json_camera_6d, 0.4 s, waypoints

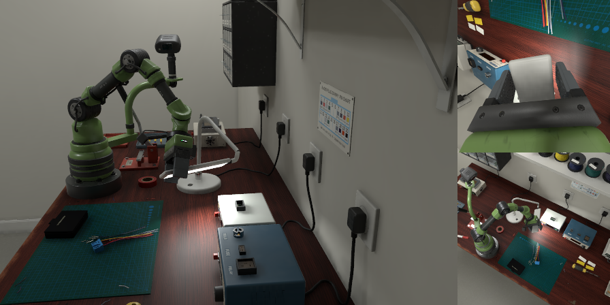R -143 64 1085, -5 95 -29, -42 25 87, 70. Camera 543, -2 -95 -32
{"arm": {"position": [-0.143, 0.064, 1.085], "rotation": [-0.906, -0.170, -0.387, -0.420, 0.247, 0.873], "gripper": 0.070}}

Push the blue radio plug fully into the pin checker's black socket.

{"arm": {"position": [-0.143, 0.056, 1.088], "rotation": [-0.909, -0.154, -0.387, -0.413, 0.220, 0.884], "gripper": 0.084}}
